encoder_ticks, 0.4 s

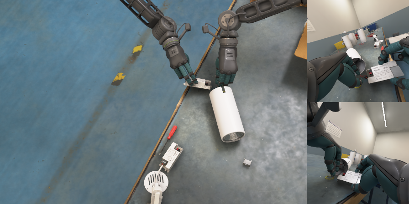R joints 39 10 -95 71 -73 -33 146, 473 187 37, 35 65 -67, 70 29 65, 34, tips 16 22 124, 24 71 125, 7 71 125, -10 43 56. L joints 21 59 -73 113 -21 -68 121, 452 278 34, 36 -6 -93, -81 -50 -29, 4, tips 15 -33 124, 15 -61 125, 6 -43 74, -10 -40 66. Torso joints 409. Base. Camera 1242 498 1352, -42 -27 -87, -42 90 -8
2487,2158,968,2852,1217,1672,3705,34,16,22,124,24,71,125,7,71,125,-10,43,56,2290,2716,1222,3339,1811,1275,3420,4,15,-33,124,15,-61,125,6,-43,74,-10,-40,66,409,0,0,2048

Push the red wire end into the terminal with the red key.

2490,2175,970,2868,1218,1675,3705,19,19,52,115,22,56,121,6,58,120,-10,43,56,2289,2719,1224,3350,1813,1269,3418,4,15,-33,124,16,-62,125,6,-43,74,-10,-40,66,409,0,0,2048
